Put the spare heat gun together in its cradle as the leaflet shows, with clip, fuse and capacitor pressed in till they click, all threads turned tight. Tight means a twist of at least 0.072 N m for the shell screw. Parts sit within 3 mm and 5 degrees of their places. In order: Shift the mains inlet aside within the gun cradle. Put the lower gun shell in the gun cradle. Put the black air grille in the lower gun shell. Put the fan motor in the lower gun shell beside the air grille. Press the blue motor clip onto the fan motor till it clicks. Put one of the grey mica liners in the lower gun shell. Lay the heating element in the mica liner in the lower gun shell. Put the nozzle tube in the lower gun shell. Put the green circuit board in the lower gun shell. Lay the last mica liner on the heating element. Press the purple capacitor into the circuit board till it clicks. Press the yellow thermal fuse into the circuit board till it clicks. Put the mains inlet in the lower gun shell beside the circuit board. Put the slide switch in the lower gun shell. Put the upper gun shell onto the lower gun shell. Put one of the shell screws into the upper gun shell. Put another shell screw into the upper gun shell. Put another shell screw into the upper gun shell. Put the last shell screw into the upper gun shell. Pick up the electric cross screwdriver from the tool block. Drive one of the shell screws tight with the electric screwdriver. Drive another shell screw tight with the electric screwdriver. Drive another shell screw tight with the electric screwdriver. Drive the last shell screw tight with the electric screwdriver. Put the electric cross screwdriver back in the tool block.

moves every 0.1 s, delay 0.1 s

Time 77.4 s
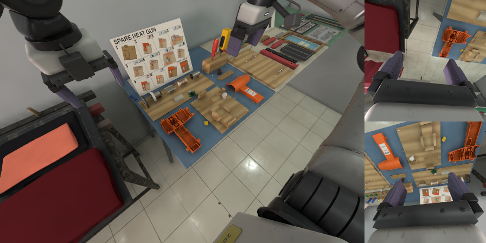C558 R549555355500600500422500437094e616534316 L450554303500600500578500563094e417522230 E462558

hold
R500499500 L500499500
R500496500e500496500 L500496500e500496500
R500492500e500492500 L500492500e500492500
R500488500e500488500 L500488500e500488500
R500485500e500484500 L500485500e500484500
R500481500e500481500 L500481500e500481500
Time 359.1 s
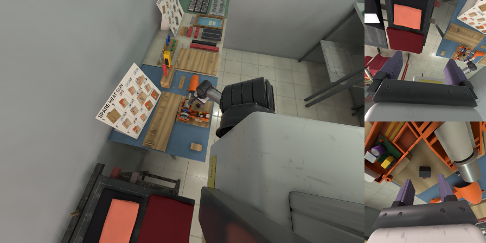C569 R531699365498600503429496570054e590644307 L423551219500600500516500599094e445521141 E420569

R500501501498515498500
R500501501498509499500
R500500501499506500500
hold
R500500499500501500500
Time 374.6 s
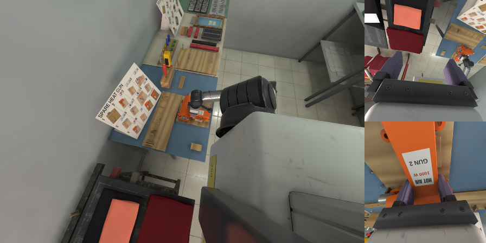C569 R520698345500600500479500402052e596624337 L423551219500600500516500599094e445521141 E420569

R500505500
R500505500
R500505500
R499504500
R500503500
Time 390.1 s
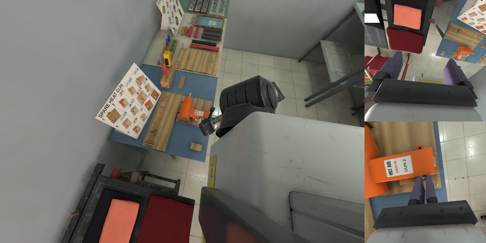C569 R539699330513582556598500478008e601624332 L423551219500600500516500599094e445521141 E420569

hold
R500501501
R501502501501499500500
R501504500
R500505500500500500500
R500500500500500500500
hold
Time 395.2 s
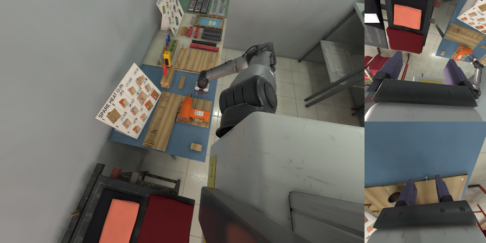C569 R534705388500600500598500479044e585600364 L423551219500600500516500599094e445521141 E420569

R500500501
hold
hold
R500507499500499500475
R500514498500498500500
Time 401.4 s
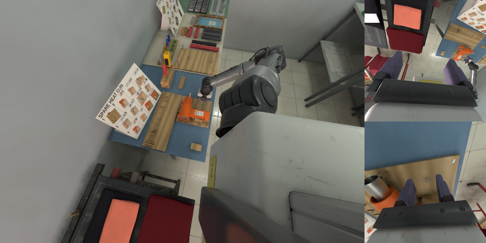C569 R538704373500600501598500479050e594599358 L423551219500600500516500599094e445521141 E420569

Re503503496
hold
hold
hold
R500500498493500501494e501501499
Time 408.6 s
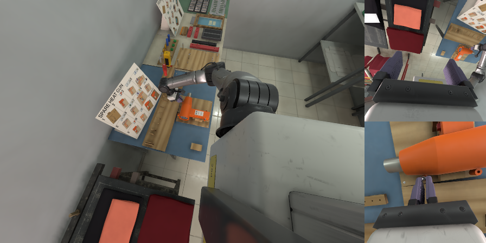C569 R496700369556582488479500402008e542624363 L423551219500600500516500599094e445521141 E420569

R499503500
hold
hold
R500501500
R500502500500500500509
hold
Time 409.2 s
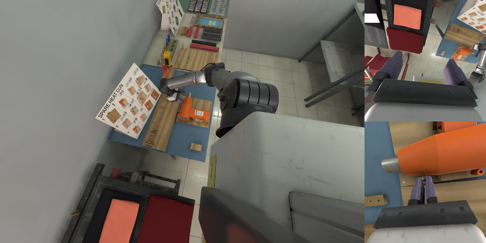C569 R496701369556582488479500402008e542624363 L423551219500600500516500599094e445521141 E420569

hold
hold
hold
hold
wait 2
R500489500
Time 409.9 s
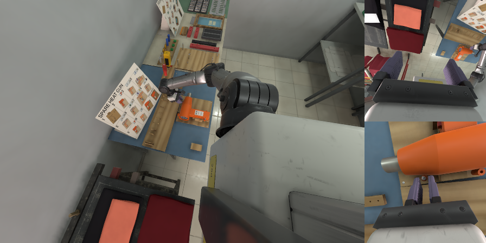C569 R496701369556582488479500402017e541625363 L423551219500600500516500599094e445521141 E420569

R499480502500501501527
R495481515502503506500
R490489528505506511500
R485502539508508515500
R482513545509510519500
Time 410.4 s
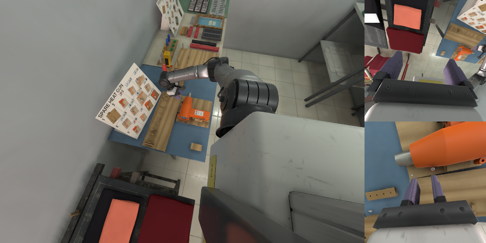C569 R493695377545589489473502404033e544619366 L423551219500600500516500599094e445521141 E420569

R482518546508510520500
R483517546507510520500
R484515541506509518500
R487512534506508515500
R490510524504506511500
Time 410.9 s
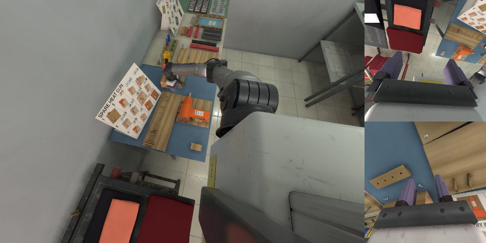C569 R484703401511599496455501411044e542621365 L423551219500600500516500599094e445521141 E420569

R493507517503504508500
R496504510502502505500
R498502505
R499501502501500501500
hold
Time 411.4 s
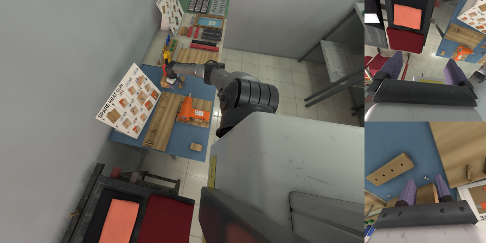C569 R481705408500600499450499413044e539623364 L423551219500600500516500599094e445521141 E420569

R500500500
hold
R500501500500501500482
R500509500500504500500
R499516500500506500500
R499517499500505500500
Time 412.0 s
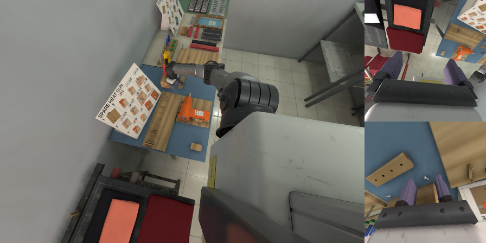C569 R481707408500600500448500415044e539624363 L423551219500600500516500599094e445521141 E420569

R500514499500503500500
R501511500
R500510500
R500507500
R500505500
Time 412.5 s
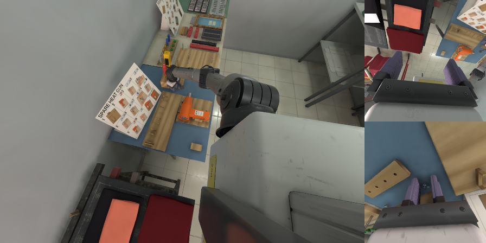C569 R481714408500600499444499417026e533628360 L423551219500600500516500599094e445521141 E420569

hold
hold
R500501500500500500474
hold
hold
hold
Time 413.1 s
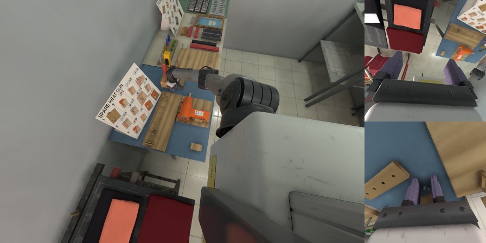C569 R481716408499600500444500417026e532628359 L423551219500600500516500599094e445521141 E420569

hold
hold
hold
hold
hold
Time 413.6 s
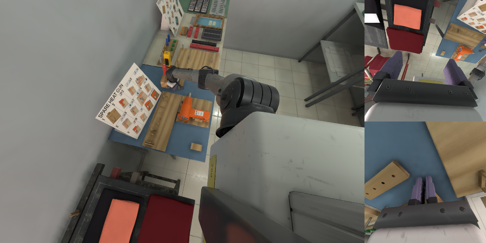C569 R481716408499600500444500417008e532628359 L423551219500600500516500599094e445521141 E420569

hold
R501488500
R500477497500502499500
R498477487500513499500
R496486473499524500500
R495495464499530500500
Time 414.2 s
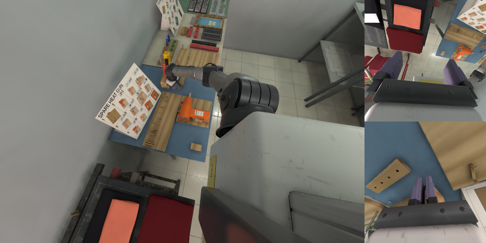C569 R480708405500600500437501422008e539626362 L423551219500600500516500599094e445521141 E420569

R495499462500533500500
R494501461500534500500
R495502461500534501500
R494502461500534501500
R495502461500534500500
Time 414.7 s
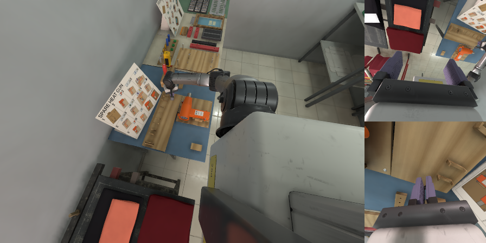C569 R478707385500600500404500472008e548631357 L423551219500600500516500599094e445521141 E420569

R494502462500534500500
R494502463500533500500
R495502466500530500500
R496502471500525500500
R497505480500517500500
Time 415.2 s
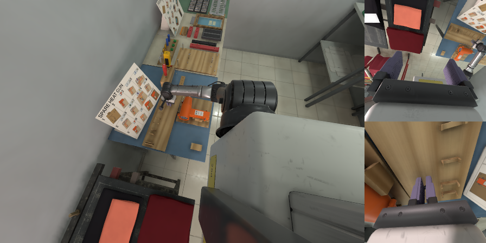C569 R475708365500600501406500533008e552641345 L423551219500600500516500599094e445521141 E420569

R498507489500511500500
R499507495
R500505498
R500503500
hold
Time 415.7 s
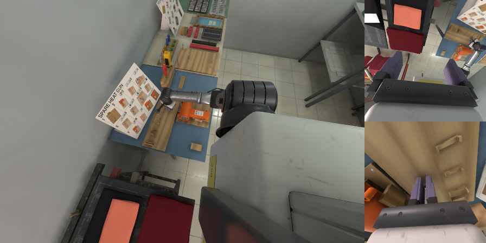C569 R474711358500600501413500550008e551646339 L423551219500600500516500599094e445521141 E420569

hold
hold
R500500501500501500500
R500502501500502500500
R500503500
R500504499
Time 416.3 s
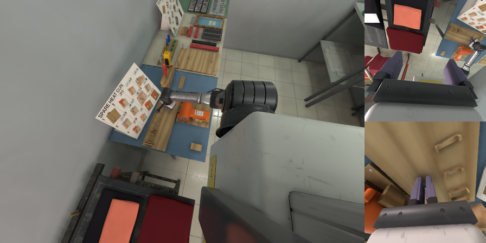C569 R474712359500600501414500551008e551646338 L423551219500600500516500599094e445521141 E420569

R500504500
R500503500
hold
hold
hold
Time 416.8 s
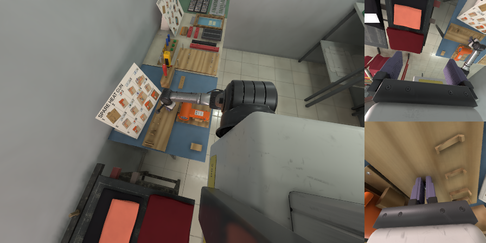C569 R474713359500600501414500551008e550646338 L423551219500600500516500599094e445521141 E420569

R500501500500500500516
hold
R500500500
hold
hold
hold
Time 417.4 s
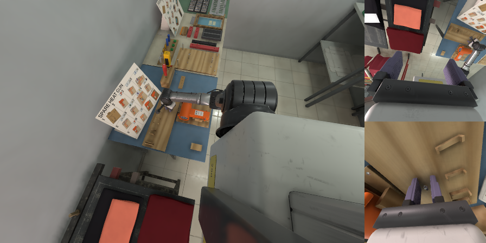C569 R474713359500600501414500551024e550646338 L423551219500600500516500599094e445521141 E420569

hold
hold
R500489500
R500479500501499500520
R500475502505493500500
R501478503510486501500
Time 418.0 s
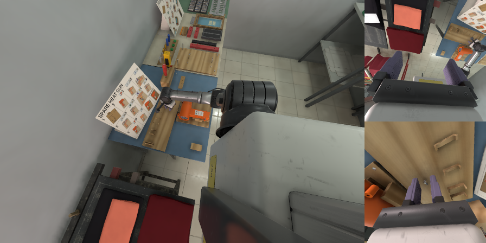C569 R474707359500600502413499550024e552645339 L423551219500600500516500599094e445521141 E420569

R501486504514481502500
R501494505517477502500e511487514
R501498504518475500500
R501498505519476499500
R500498504520477498500
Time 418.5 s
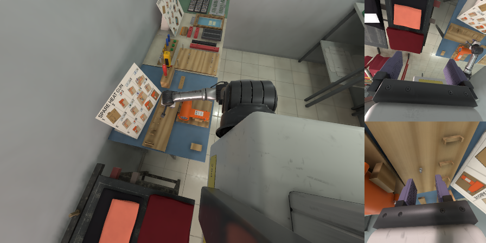C569 R475702361491595530401488509044e558639346 L423551219500600500516500599094e445521141 E420569

R500498504520478497500
R500497503517481496500
R501498503514484496500
R500499502511488498500
R500499501507492499500
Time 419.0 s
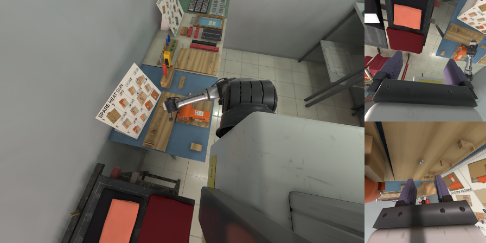C569 R475701363481582554404497471044e560636350 L423551219500600500516500599094e445521141 E420569

R500499501504496499500
R500499501502498499500
R500500500501499500500
hold
hold
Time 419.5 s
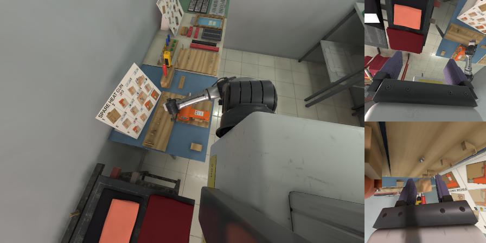C569 R475701363478579557406500465044e560635350 L423551219500600500516500599094e445521141 E420569

R500500500
R500501500500501500475
R500506500500505500500
R500511500500510500500e492511491
R501514500500511500500
R500514500500509500500
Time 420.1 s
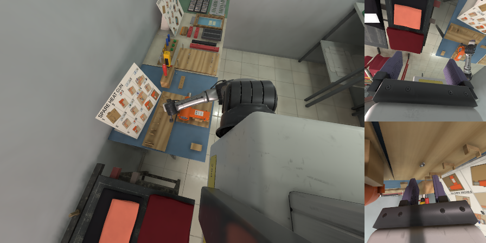C569 R475704363484579559403500474029e558637348 L423551219500600500516500599094e445521141 E420569

R501514500500505499500
R500512500
R500509500
R500506500
R500503500
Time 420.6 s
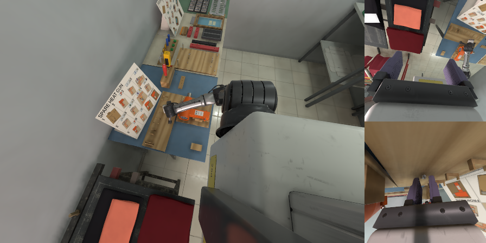C569 R475710363488579560402500480019e555642344 L423551219500600500516500599094e445521141 E420569

hold
R500500500
R500500500500500500488
hold
hold
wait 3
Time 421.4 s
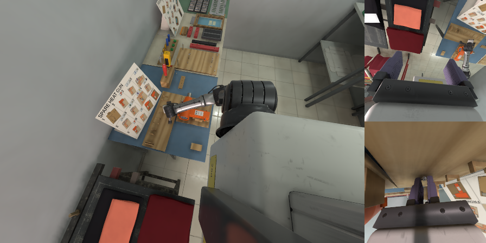C569 R475711363488579560402500480009e555642343 L423551219500600500516500599094e445521141 E420569

hold
R500500500500500500497
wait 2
R500489500
R501477500
R507466500497501501500e513484515
R514461498492502501500e520477520
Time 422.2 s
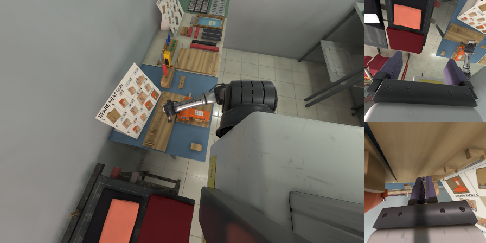C569 R475704363488579560402500480008e557640345 L423551219500600500516500599094e445521141 E420569

R528467496484504502500e531470521
R540477493477505502500e542465518
R547481491474506502500e546460515
R548482491472507503500
R548486491471507502500
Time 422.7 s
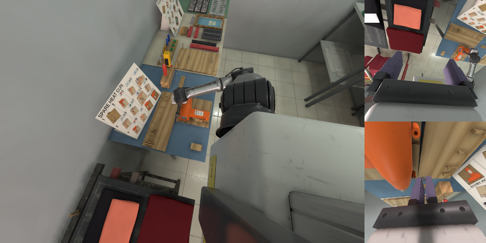C569 R494689360488595528401491490008e575624355 L423551219500600500516500599094e445521141 E420569

R550492490471506501500
R550498490471507501500
R550503491471507500500e536491475
R550509492471507499500e532513460
R548513489472507499500e523523457
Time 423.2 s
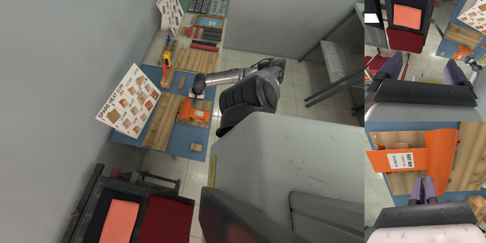C569 R521686355488596476401490509008e597607351 L423551219500600500516500599094e445521141 E420569

R544515490474506498500e513517470
R540515492476505498500
R531514495481503499500
R521514496488502499500
R510514498494501499500
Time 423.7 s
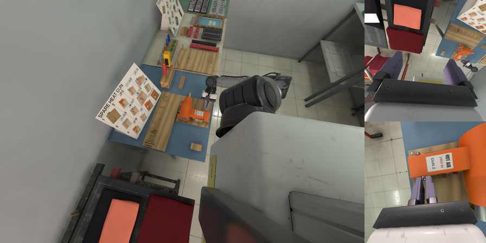C569 R542694351486578439402498521008e604615337 L423551219500600500516500599094e445521141 E420569

R503513499
R500509500
R500506500
hold
hold
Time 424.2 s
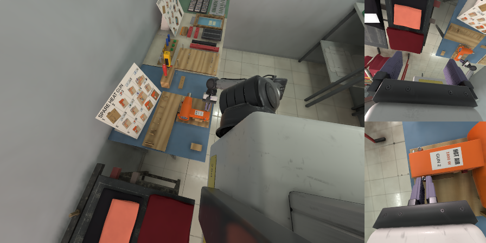C569 R544699351486576437402500521008e602618337 L423551219500600500516500599094e445521141 E420569

hold
R500501500
R501502499
R501504499499500500500
R500505500
R499504500
hold
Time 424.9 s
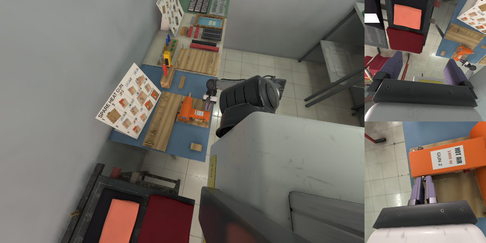C569 R544701351486576436402500521008e601619337 L423551219500600500516500599094e445521141 E420569

hold
R500500499
hold
hold
R500500500
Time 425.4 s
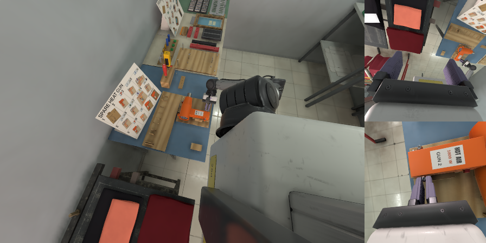C569 R544701351486576436402500521008e601619337 L423551219500600500516500599094e445521141 E420569

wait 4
R501499499
hold
hold
hold
R500501500
R500503500
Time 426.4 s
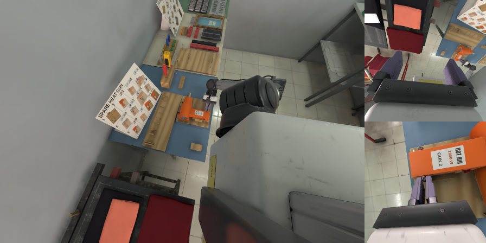C569 R544701351486576436402500521008e602619337 L423551219500600500516500599094e445521141 E420569

R500503500
hold
hold
R500501500
R500502500500500500509
hold
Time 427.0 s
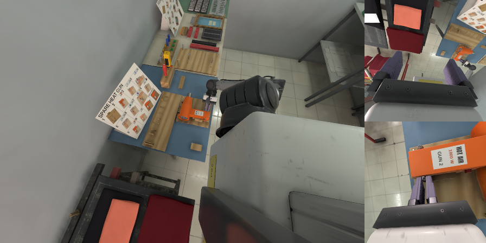C569 R544702351486576436402500521008e601619337 L423551219500600500516500599094e445521141 E420569

hold
hold
hold
hold
hold
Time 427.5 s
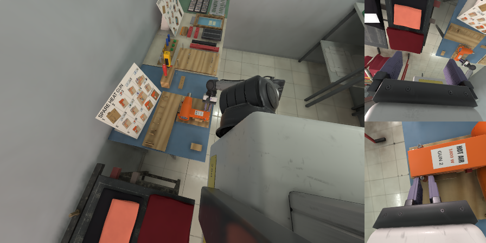C569 R544702351486576436402500521017e601620337 L423551219500600500516500599094e445521141 E420569

hold
hold
R500500500502500499500
R500499500504500499500
R500499501505500499500
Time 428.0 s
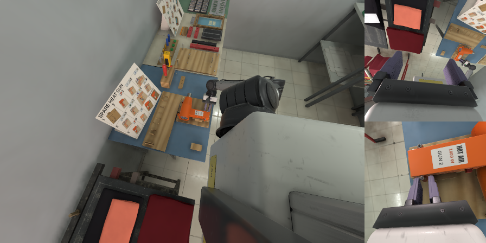C569 R544702351487577437402500521017e601619337 L423551219500600500516500599094e445521141 E420569

R500500501505500499500
R500500500505500499500
R500500500505500499500
R500500500505500499500
R500499501505500499500
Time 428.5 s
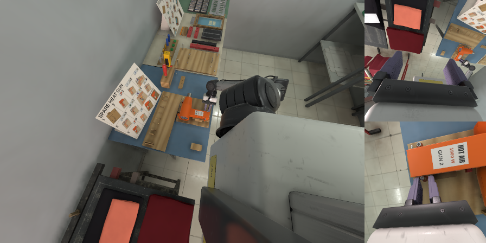C569 R544702351488582445402500521017e603617336 L423551219500600500516500599094e445521141 E420569

R500499501505500499500
R500499500505500499500
R500500500506500498500
R500500500505500499500
R500500500503500500500
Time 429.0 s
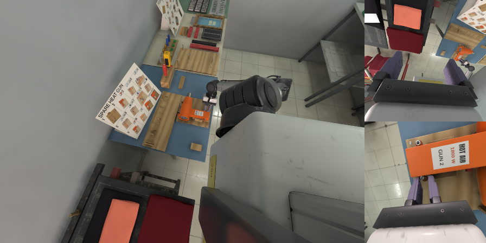C569 R544702351490588453402500521017e605616335 L423551219500600500516500599094e445521141 E420569

hold
hold
hold
hold
R500500500503501499500
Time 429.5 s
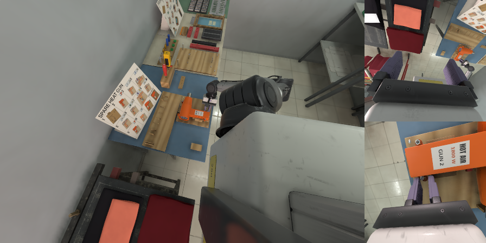C569 R544702351490589456402500521017e606615334 L423551219500600500516500599094e445521141 E420569

R500499500505501498500
R501499500506500498500
R500500501507499499500
R500500500507500499500
R500500500507500498500
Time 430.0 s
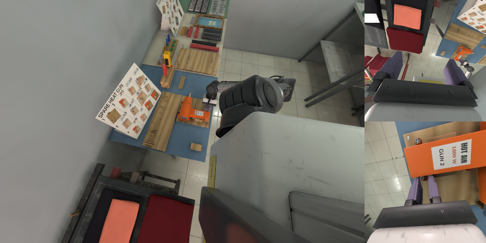C569 R544701351492593464402500522017e607614333 L423551219500600500516500599094e445521141 E420569

R501500500507500498500
R500499500506500498500
R501499500506500498500
R500500500507500498500
R501500500507500498500
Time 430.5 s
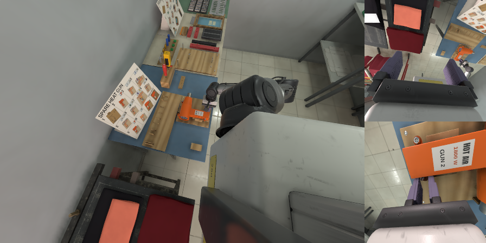C569 R545701351495597476402501522017e609614331 L423551219500600500516500599094e445521141 E420569

R500499500507500499500
R500499500508500499500
R500500500508500498500
R500500500507500498500
R500499500507500499500
